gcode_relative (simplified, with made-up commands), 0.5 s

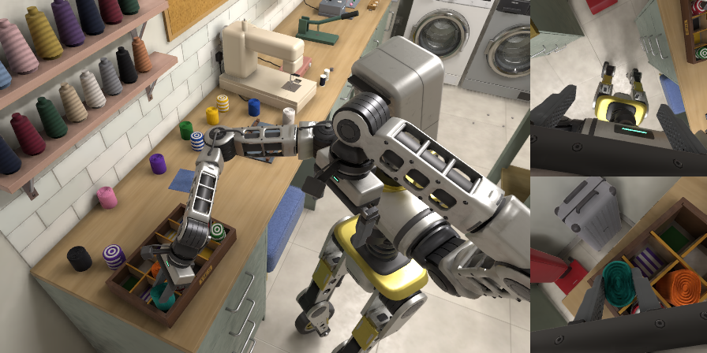R 588 -151 101, 54 2 -84, 4 -100 1, 35. L 267 83 482, 0 0 -100, 0 -100 0, 110. Base. Camera 582 379 993, -34 -61 -71, -88 48 1

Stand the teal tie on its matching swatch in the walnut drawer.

T1 G91 G1 X-0.1 Y-0.2 Z-23.1 A0.0 B0.0 C0.0 S35.2
